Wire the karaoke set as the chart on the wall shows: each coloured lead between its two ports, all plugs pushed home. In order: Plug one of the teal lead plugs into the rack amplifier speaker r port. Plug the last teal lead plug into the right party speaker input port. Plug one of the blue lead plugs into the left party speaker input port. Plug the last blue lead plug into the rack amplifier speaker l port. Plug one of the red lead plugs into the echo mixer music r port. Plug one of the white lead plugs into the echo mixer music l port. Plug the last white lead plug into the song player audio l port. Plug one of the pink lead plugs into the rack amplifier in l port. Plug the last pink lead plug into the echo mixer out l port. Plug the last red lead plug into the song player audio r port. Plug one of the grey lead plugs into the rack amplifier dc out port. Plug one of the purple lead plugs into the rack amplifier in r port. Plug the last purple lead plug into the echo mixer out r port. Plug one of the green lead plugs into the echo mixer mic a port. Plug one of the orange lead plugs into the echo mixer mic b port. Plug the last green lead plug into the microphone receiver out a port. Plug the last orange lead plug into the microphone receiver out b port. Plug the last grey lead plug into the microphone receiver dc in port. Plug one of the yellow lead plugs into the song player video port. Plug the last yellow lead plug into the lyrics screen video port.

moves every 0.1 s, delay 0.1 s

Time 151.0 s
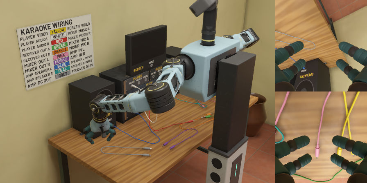C525 R636744763500600500572500569033t519475609i519525609m481524609r481475609e668634719 L461709570491595530405500470057t519536619i519463619m481463619r481536619e525630514

R513524512501507500500
R503524476501507500500
R494517452501505500500
R492509455
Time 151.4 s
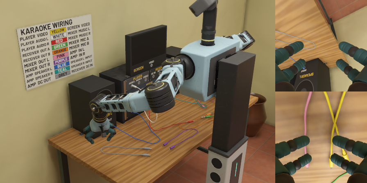C525 R639752763500600500577500563033t519475609i519525609m481524609r481475609e664638722 L461709571491595529405500470057t519536619i519463619m481463619r481536619e525630514

R494503472
R497501489500501501500
R499501497
hold
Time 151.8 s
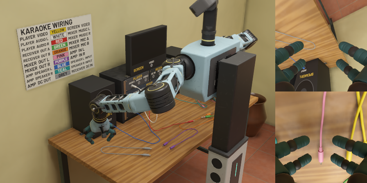C525 R637753756500600500578500562033t519475609i519525609m481524609r481475609e666637721 L461709570491595530405500470057t519536619i519463619m481463619r481536619e525630514

hold
R501503499t500505500i500495500m500495500r500505500
R501508499
R501512500t500505500i500495500m500495500r500505500
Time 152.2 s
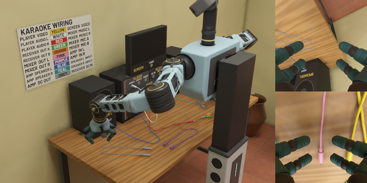C525 R638754756500600500578500562027t519479609i519522609m481521609r481478609e666637721 L461709570491595529405500470057t519536619i519463619m481463619r481536619e525630514

R501514500501500500500t500505500i500495500m500495500r500505500
R501514500t500505500i500495500m500495500r500505500
R501512499t500505500i500495501m500495500r500505500
R501509500t500505500i500495501m500495500r500505500
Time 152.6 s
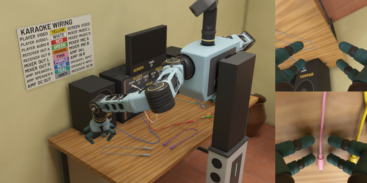C525 R638759756500600501578500562016t519484609i519516609m481516609r481484609e663640722 L461709571491595529405500470057t519536619i519463619m481463619r481536619e525630514

R500505500t500505500i500495500m500495500r500505500
R500505500t500505500i500495500m500495500r500505500
Rt500505500i500495500m500496500
Rt500504501i500496501m500496501r500504501
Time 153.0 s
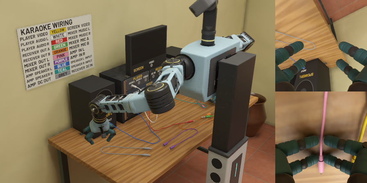C525 R637759756500600501578499562005t519490608i519511608m481511608r481489608e663640722 L461709570491595530405500470057t519536619i519463619m481463619r481536619e525630514

Rt500504501i500496501m500501501r500499501
Rt500504501i500496501
Rt500505500i500495500
R501505500t500501500i500497500
Rt500504496i500493495m500493496r500507496
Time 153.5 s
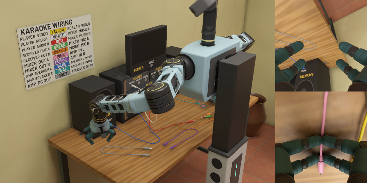C525 R637759756500600502578499562000t519494609i519508609m481510608r481489608e663640722 L461709570491595530405500470057t519536619i519463619m481463619r481536619e525630514

Rt500509493i500486489m500486490r500514490
R501504500t500512489i500482483m500482485r500518485
R501499500
R501495500i500483485
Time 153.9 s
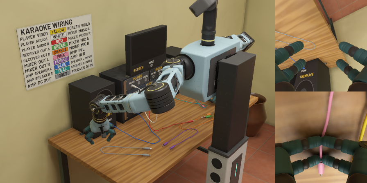C525 R637759756500600501578499562000t519495608i519507608m481507607r481492607e663640722 L461709570491595530405500470057t519536619i519463619m481463619r481536619e525630514

R501491500t500510492i500484487m500488491r500513490
R501486500t500508494i500487490m500490493r500510493
R501479500t500506496i500491493m500494496r500507496
R501472500500497501500t500505496i500492494m500495496r500506496
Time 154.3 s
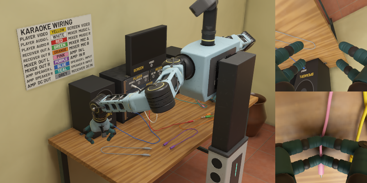C525 R638756756500600501578499562000t519495608i519507608m481506607r481493607e665638721 L461709571491595529405500470057t519536619i519463619m481463619r481536619e525630514

R500465499500486500500r500506496
R498462497499472500500t500507495i500489492m500492494r500508494e519483484 Le500500499
R495460496499458500500t500508494i500488491m500490493r500510493e519484484
R493460494499449500500t500509493i500486489m500489491r500511491e519486482
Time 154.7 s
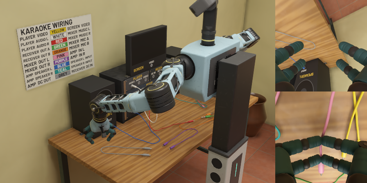C525 R637747756499600501570499572000t519495608i519507608m481507607r481493607e669633718 L461709570491595529405500470057t519536619i519463619m481463619r481536619e525630514

R492460493499444500500t500510491i500485486m500487489r500513489
R492461493499441500500t500511490i500483484m500486487r500514487
R492461493499440500500t500512490m500485486r500515486
R492460493499440500500
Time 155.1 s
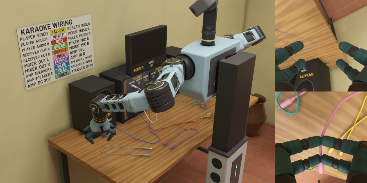C525 R635734754499600500517500599000t519495608i519507608m481506607r481493607e675628712 L461709570491595529405500470057t519536619i519463619m481463619r481536619e524629514

R492461494499441500500i500483484
R492461494499441500500
R493462495499441500500e509495487
R493462496499440500500 Le501503500
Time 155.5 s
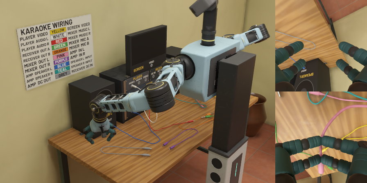C525 R632719752499600500444500583000t519495608i519507608m481506607r481493607e679623706 L461709570491595529405500470057t519536619i519463619m481463619r481536619e524629514

R493462498499440501500
R493463500499440500500
R494463501500441500500
R493463503500441500500
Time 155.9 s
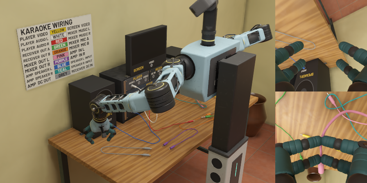C525 R630708751500600499407500538000t519495608i519507608m481506607r481493607e681623703 L461709570491595529405500470057t519536619i519463619m481463619r481536619e525630514

R493463504499441500500
R493463506499440500500
R493463507499441500500
R492463507500441500500
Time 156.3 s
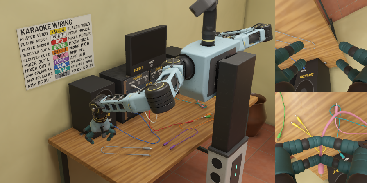C525 R628694753500600499407500463000t519495608i519506608m481506607r481493607e681622702 L461709570491595529405500470057t519536619i519463619m481463619r481536619e525630514

R491464506503441503500
R489465505505441507500e503505496
R487466504505441510500
R486466503505441512500
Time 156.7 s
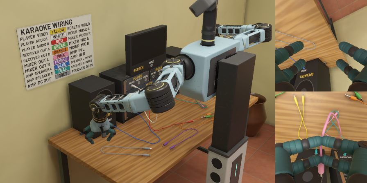C525 R625684755498600501443499418000t519496608i519506608m481506607r481493607e681622702 L461709571491595529405500470057t519536619i519463619m481463619r481536619e525630514

R484467501503441513500
R482467500501442514500
R481468497498444513500i500483484
R479468493496449513500
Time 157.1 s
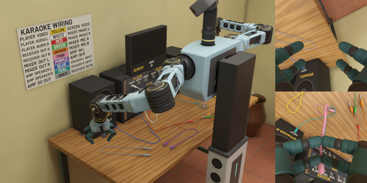C525 R619673756483599498507499400000t519496608i519506608m481506607r481493607e682624702 L461709570491595530405500470057t519536619i519463619m481463619r481536619e525630514

R480469488495463512500
R480469484495479512500
R482470481495491511500
R482471478494497510500
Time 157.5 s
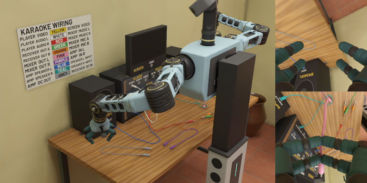C525 R612662752474595484552499414000t519496608i519506608m481506607r481493607e678626707 L461709571491595529405500470057t519536619i519463619m481463619r481536619e525630514

R483472476494499509500
R483472476493500509500
R482473476493500509500
R482473476493500509500
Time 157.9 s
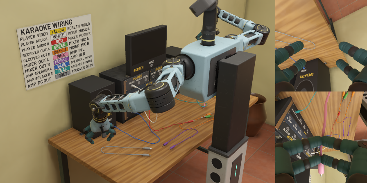C525 R605651744463590476554500416000t519496608i519506608m481506607r481493607e678626708 L461709570491595529405500470057t519536619i519463619m481463619r481536619e525630514

R482473476494500509500
R483472476494500510500
R483472475494500510500
R483472475494500509500
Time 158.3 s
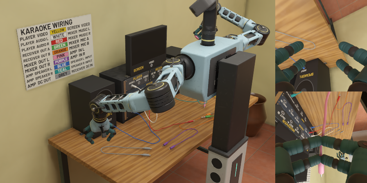C525 R599643737455585471554500416000t519496608i519506608m481506607r481493607e678626708 L461709570491595529405500470057t519536619i519463619m481463619r481536619e525630514

R483472475494500508500
R483472476495500507500
R483473477
R485475479
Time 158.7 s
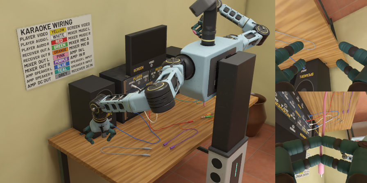C525 R593633728447578466554500416000t519496608i519506608m481506607r481493607e677627710 L461709570491595529405500470057t519536619i519463619m481463619r481536619e525630514

R489480483
R492485488t500511491i500484486m500486488r500514488
Rt500510492i500485488m500488490r500513490
Rt500507495i500489492m500492494r500509494
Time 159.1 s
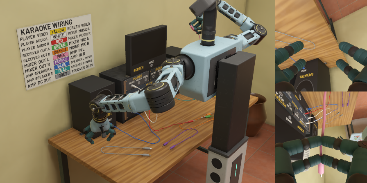C525 R589627723446577466554500416000t519495608i519506608m481506607r481493607e675627712 L461709570491595529405500470057t519536619i519463619m481463619r481536619e525630514

Rt500506496i500491494m500494495r500507495
hold
hold
Rm500493495
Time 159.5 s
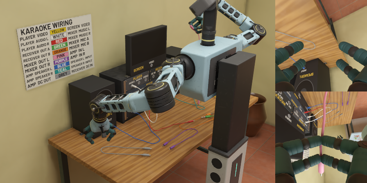C525 R588626722446577466554500416000t519495609i519507609m481507608r481493608e674627713 L461709570491595529405500470057t519536619i519463619m481463619r481536619e525630514

hold
hold
R497506498
R492516496
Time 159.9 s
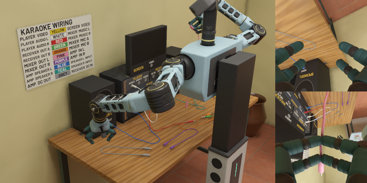C525 R588626722446577466554500416000t519495609i519507609m481507608r481493608e674627713 L461709570491595529405500470057t519536619i519463619m481463619r481536619e525630514

R485532495502500497500
R479546495504500493500
R474558495508500488500t500508494i500488490m500491493r500509493
R471564495511500484500t500509493i500487489m500489492r500511492
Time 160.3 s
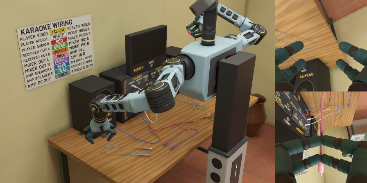C525 R584635721448579467554500416000t519495609i519507610m481507608r481493608e674627713 L461709570491595529405500470057t519536619i519463619m481463619r481536619e525630514

R469567494513500481500t500510492i500485487m500488490r500512490
R469567494513501480500t500511491i500483485m500486488r500514488
R469567493513506480500t500512489i500482482m500485486r500516485
R470568492513512480500i500481482m500484485e447517533
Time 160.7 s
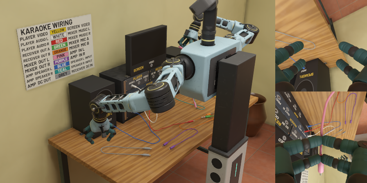C525 R573659720469592478554498416000t519496609i519507609m481506608r481493608e662630724 L461709570491595529405500470057t519536619i519463619m481463619r481536619e525630514

R470567490512522479500
R470567489511530479500
R469567487508535484500
R468569487505537490500
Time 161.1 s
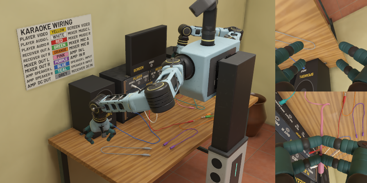C525 R565679718487599492536497407000t519495609i519507609m481506608r481493608e647635732 L461709570491595529405500470057t519536619i519463619m481463619r481536619e525630514

R468570486502538496500
R468571486501539499500
R467571486501539500500r500516485e459532496
R466571487501538501500
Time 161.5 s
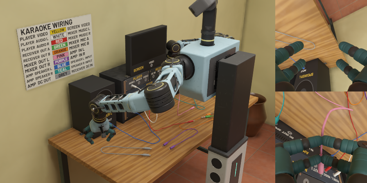C525 R552705713496600499489499401000t519496609i519506609m481506608r481493608e627648734 L461709570491595529405500470057t519536619i519463619m481463619r481536619e525630514

R465571490501538501500
R465571493501537501500
R467569499501533501500
R471565503501527501500
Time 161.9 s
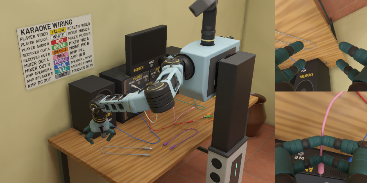C525 R540729711497600501449499414000t519496609i519506609m481506608r481493608e613660729 L461709570491595529405500470057t519536619i519463619m481463619r481536619e525630514

R478551507501518502500
R486536507
R493520506
hold
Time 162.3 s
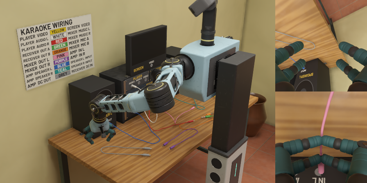C525 R533744712497600502433500425000t519496609i519506609m481506608r481493608e607665725 L461709570491595529405500470057t519536619i519463619m481463619r481536619e525630514

R499503502
Rt500510491i500484486m500487488r500513489
Rt500508494i500488490m500491492r500509493
Rt500506495i500490492m500493494r500507494
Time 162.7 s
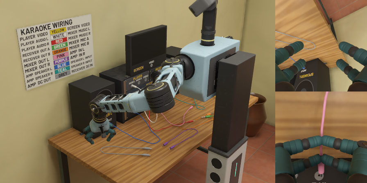C525 R532747713496600503433499426000t519495609i519507610m481507608r481493608e606666724 L461709570491595529405500470057t519536619i519463619m481463619r481536619e525630514

hold
hold
R503499500
hold
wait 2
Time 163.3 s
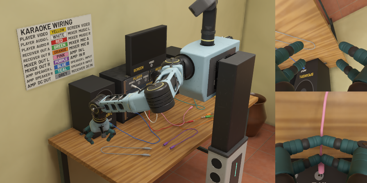C525 R532747713496600503433499426000t519495609i519507610m481507608r481493608e606666724 L461709570491595530405500470057t519536619i519463619m481463619r481536619e525630514

R501500501
R501502502
R500503503
R500504504500500499500
R499504505
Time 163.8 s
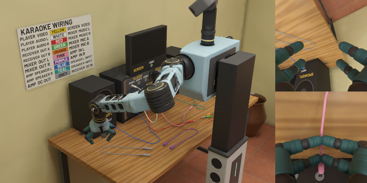C525 R532747714496600503433499426000t519495609i519507610m481507608r481493608e606667724 L461709570491595529405500470057t519536619i519463619m481463619r481536619e525630514

R499504506
R499504506501501500500
R498502506
R497500504
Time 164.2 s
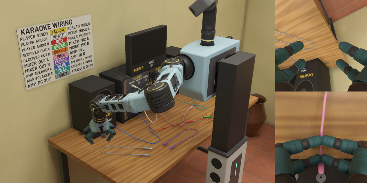C525 R532749715497600503432500426000t519495609i519507610m481507608r481493608e605667723 L461709570491595529405500470057t519536619i519463619m481463619r481536619e525630514

R497497504
R498494502
R499493502
R499492502t500508494i500488490m500490493r500509493
